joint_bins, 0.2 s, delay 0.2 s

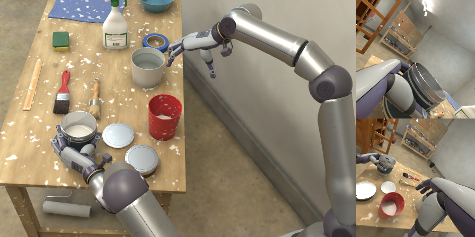R joints -11 35 63 -5 52 -24, 640 -198 289, 0 0 -100, 85 52 0, 106, tips 16 -20 132, 29 122 133, 6 124 134, -18 124 129. L joints -5 59 100 6 -64 58, 735 158 114, 78 -60 -17, -62 -78 -8, 103, tips 15 9 136, 28 -115 137, 5 -108 138, -17 -111 134. Camera 27 470 1108, 44 -47 -76, -63 -77 11

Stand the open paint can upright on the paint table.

128 128 128 128 128 128 254 128 128 128 128 128 128 128 128 128 128 128 128 132 132 126 124 127 132 214 128 128 128 128 128 128 128 128 128 128 128 128
